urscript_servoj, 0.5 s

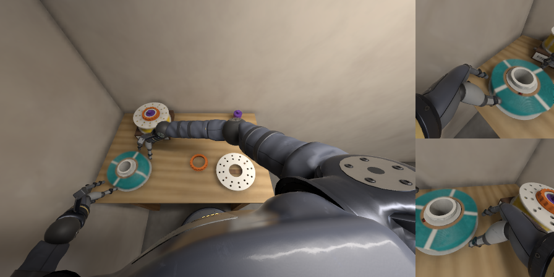R joints 55 1 -85 55 66 -32 28, 546 164 57, -25 34 -91, 84 55 -3, 80, tips 27 4 127, 27 92 128, 6 106 125, -10 40 66, -21 39 60. L joints -32 49 -3 117 6 -37 96, 404 351 73, 35 -43 -83, -74 -67 4, 71, tips 33 -11 127, 26 -88 128, 6 -106 125, -10 -40 66, -21 -39 59. Torso joints 877. Base. Head -20 57. Camera 116 -23 715, 51 -19 -84, -34 -94 0
servoj([0.9556, 0.0112, -1.4853, 0.9547, 1.1441, -0.5559, 0.4847]) # right
rq_move(43) # right
set_thumb([0.027, 0.004, 0.127]) # right
set_index([0.027, 0.092, 0.128]) # right
set_middle([0.006, 0.106, 0.125]) # right
set_ring([-0.010, 0.040, 0.066]) # right
set_little([-0.021, 0.039, 0.060]) # right
servoj([-0.5614, 0.8561, -0.0438, 2.0405, 0.1119, -0.6511, 1.6798]) # left
rq_move(67) # left
set_thumb([0.033, -0.011, 0.127]) # left
set_index([0.026, -0.088, 0.128]) # left
set_middle([0.006, -0.106, 0.125]) # left
set_ring([-0.010, -0.040, 0.066]) # left
set_little([-0.021, -0.039, 0.059]) # left
set_torso([0.877])
set_base([0.000, 0.000, 0.0000])
set_head([-0.3507, 1.0016])

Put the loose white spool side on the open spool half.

servoj([0.8407, 0.3475, -1.4382, 1.4987, 0.6457, -0.7253, 1.0165]) # right
rq_move(19) # right
set_thumb([0.015, -0.008, 0.125]) # right
set_index([0.024, 0.102, 0.126]) # right
set_middle([0.006, 0.101, 0.125]) # right
set_ring([-0.011, 0.040, 0.066]) # right
set_little([-0.021, 0.040, 0.060]) # right
servoj([-0.5223, 0.8235, -0.1605, 2.2220, 0.0340, -0.8156, 1.5883]) # left
rq_move(20) # left
set_thumb([0.015, 0.007, 0.124]) # left
set_index([0.024, -0.102, 0.126]) # left
set_middle([0.006, -0.104, 0.125]) # left
set_ring([-0.010, -0.040, 0.065]) # left
set_little([-0.021, -0.039, 0.060]) # left
set_torso([0.876])
